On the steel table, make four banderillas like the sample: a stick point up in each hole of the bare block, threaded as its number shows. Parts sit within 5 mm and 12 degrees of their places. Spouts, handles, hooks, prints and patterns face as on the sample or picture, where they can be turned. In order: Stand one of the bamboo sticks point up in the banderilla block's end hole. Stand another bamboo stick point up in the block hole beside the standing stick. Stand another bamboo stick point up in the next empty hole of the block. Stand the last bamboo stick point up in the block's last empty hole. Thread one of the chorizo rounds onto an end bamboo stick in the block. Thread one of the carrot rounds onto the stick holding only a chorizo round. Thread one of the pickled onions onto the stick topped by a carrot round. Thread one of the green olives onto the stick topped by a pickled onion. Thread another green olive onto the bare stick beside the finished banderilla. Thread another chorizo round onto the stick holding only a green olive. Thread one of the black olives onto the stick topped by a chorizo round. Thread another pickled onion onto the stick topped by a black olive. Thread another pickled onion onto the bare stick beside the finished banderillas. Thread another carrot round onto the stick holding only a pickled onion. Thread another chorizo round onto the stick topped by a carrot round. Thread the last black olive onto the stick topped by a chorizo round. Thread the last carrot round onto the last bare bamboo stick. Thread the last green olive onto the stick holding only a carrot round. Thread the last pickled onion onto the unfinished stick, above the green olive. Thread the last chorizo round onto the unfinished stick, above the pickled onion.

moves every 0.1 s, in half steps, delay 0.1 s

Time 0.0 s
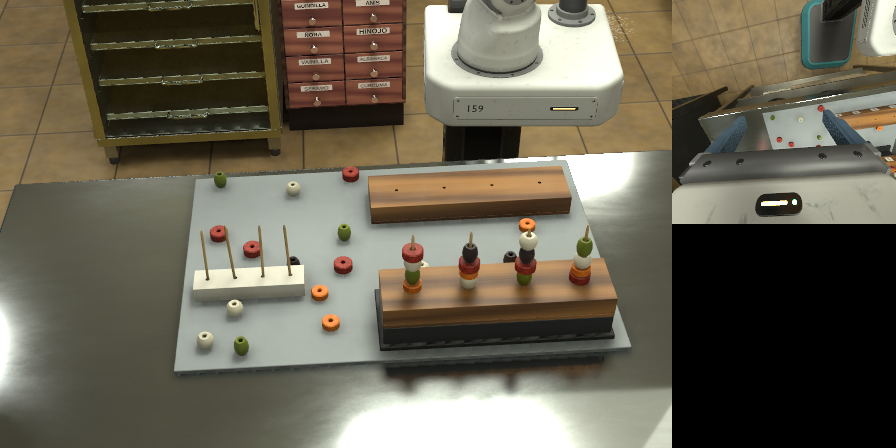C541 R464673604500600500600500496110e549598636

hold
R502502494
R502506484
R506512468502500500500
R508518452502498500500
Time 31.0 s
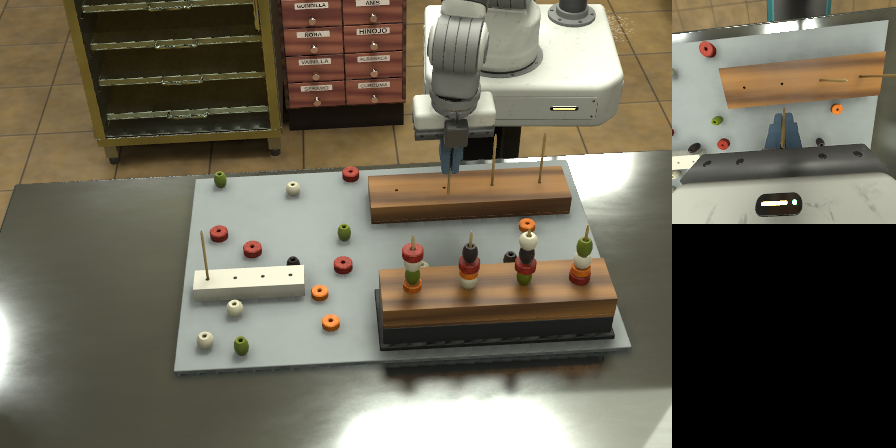C541 R537724541500599514600500504003e555606601

hold
hold
R498502510
R498504522
R498506536
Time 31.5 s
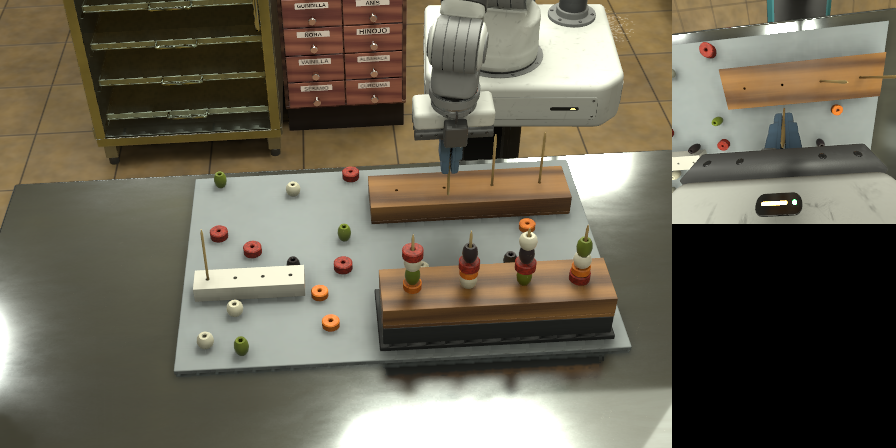C541 R537724542500599514600500504003e555606602

R498510542
R498514542
R498516536
R498514524
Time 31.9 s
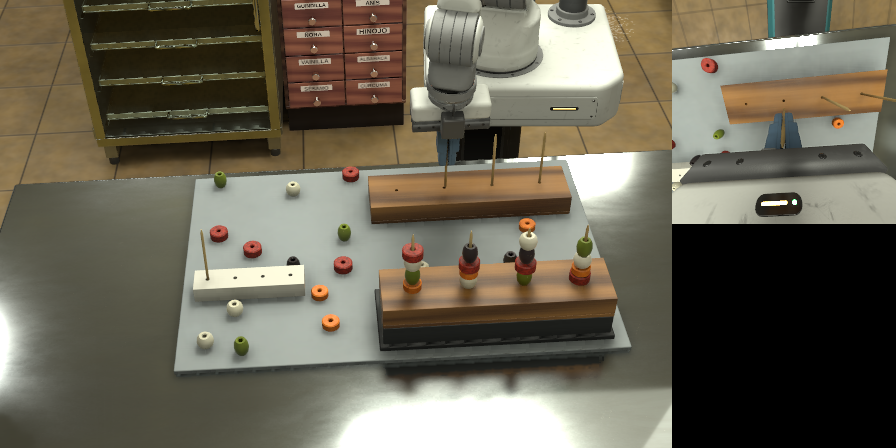C541 R537726550500599514600500505003e555604606

R498510512
R500508504
R500508502
R500508500
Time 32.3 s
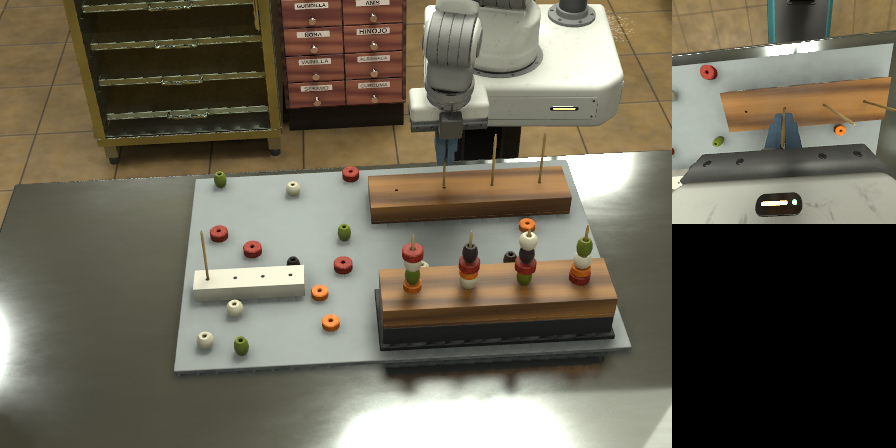C541 R536728553500599514600500504003e555604606

R500508500
hold
R500502500500500502500
R500500500
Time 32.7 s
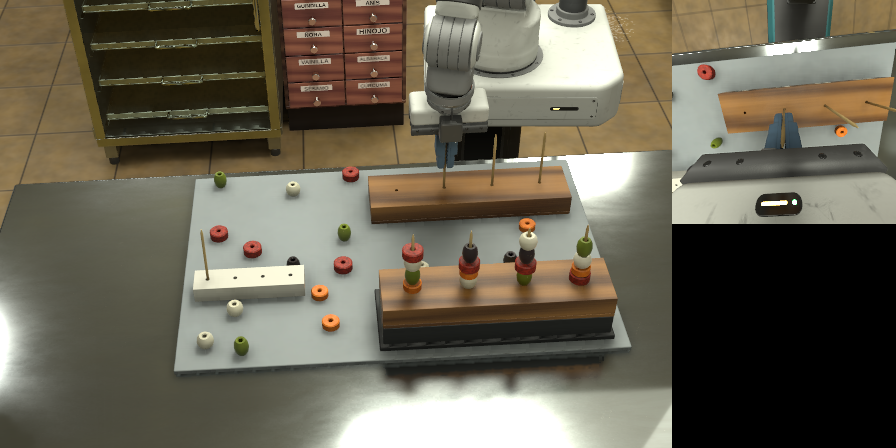C541 R536730553500599514600500504003e554604605

hold
hold
hold
R500508500
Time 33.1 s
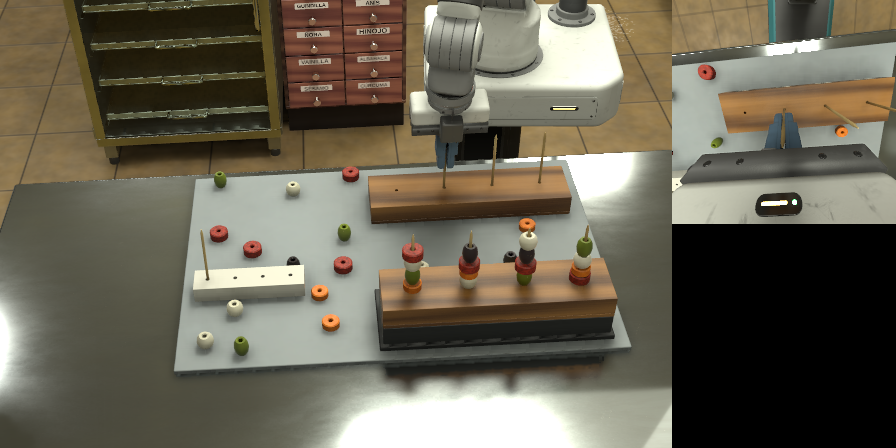C541 R536730553499599514600500504003e555604605

R500518500
R500524500
R500524500
R500518500
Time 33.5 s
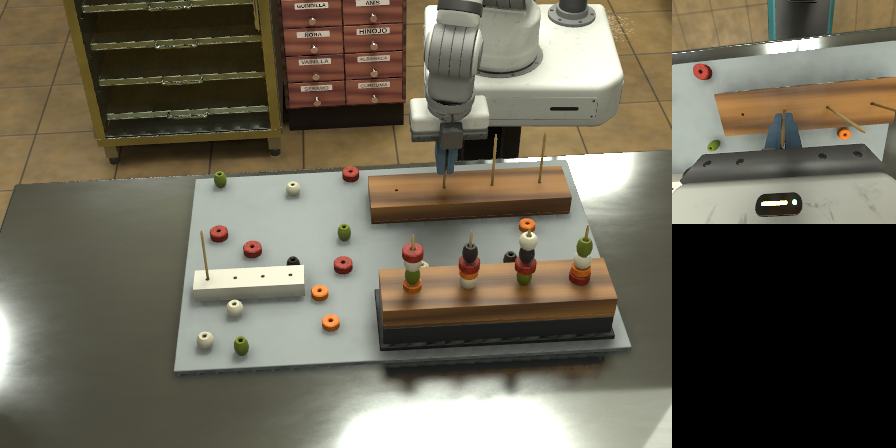C541 R536733553499599514600500504003e554605603

R500514500
hold
R500504500500500500519
hold
